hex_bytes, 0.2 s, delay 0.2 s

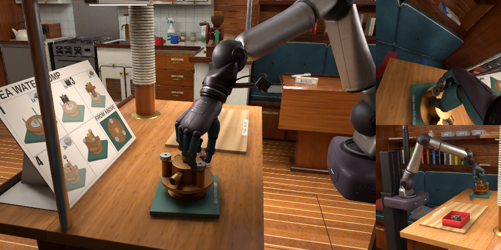R 30 316 604, 0 100 2, -65 2 -76, 18, tips 15 24 124, 15 70 125, 6 44 74, -10 40 66, -21 39 60. Base. Camera 432, 0 36 93, 100 -1 0

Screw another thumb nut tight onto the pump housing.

7FE80A8157EF7F1270CF1800800800800800800800800800800800800800800800800800800
